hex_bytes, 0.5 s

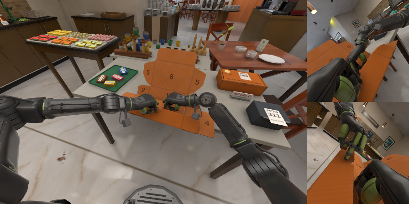R 70 470 420, -40 90 20, -81 -44 38, 0, tips 21 44 80, 17 50 125, 6 43 74, -10 40 66, -23 39 59. L 10 435 370, 44 87 20, -78 49 -39, 0, tips 21 -44 81, 17 -50 125, 6 -44 74, -10 -40 66, -22 -38 60. Base. Head 6 45. Camera 1284, 0 71 71, 100 0 0

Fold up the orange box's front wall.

7FD800803800800800FFF8008008008007ED7FF80080080080080080080080080092183F527801827833FFF800800800800800800800800800800800800800800800800800800800800
